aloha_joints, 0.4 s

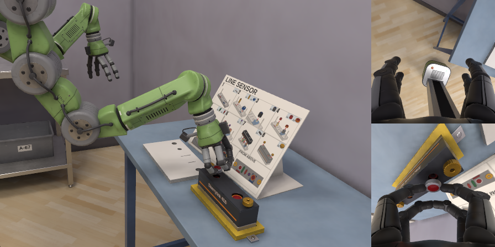R joints 20 3 20 94 132 114 76, 532 -407 103, 30 -31 -90, 72 70 1, 23, tips 19 -19 131, 18 20 131, -18 5 130, -18 -6 130. L joints 31 -34 78 80 124 157 -166, 406 337 192, 19 -10 -98, 28 -95 15, 126, tips 18 74 147, 18 -74 147, -18 -74 147, -18 74 147. Torso joints 829. Base. Camera -14 -1125 598, 46 80 -38, 88 -47 6
[0.537, -0.601, 1.362, 1.392, 2.160, 2.744, -2.892, 1.00, 0.018, 0.074, 0.147, 0.018, -0.074, 0.147, -0.018, -0.074, 0.147, -0.018, 0.074, 0.147, 0.341, 0.054, 0.344, 1.637, 2.299, 1.988, 1.328, 0.18, 0.019, -0.019, 0.131, 0.018, 0.020, 0.131, -0.018, 0.005, 0.130, -0.018, -0.006, 0.130, 0.829, 0.000, 0.000, 0.000]

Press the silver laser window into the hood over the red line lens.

[0.537, -0.602, 1.363, 1.392, 2.160, 2.744, -2.892, 1.00, 0.018, 0.074, 0.147, 0.018, -0.074, 0.147, -0.018, -0.074, 0.147, -0.018, 0.074, 0.147, 0.339, 0.055, 0.327, 1.627, 2.310, 1.954, 1.355, 0.07, 0.018, -0.013, 0.128, 0.018, 0.011, 0.127, -0.018, -0.001, 0.126, -0.018, 0.000, 0.126, 0.829, 0.000, 0.000, 0.000]
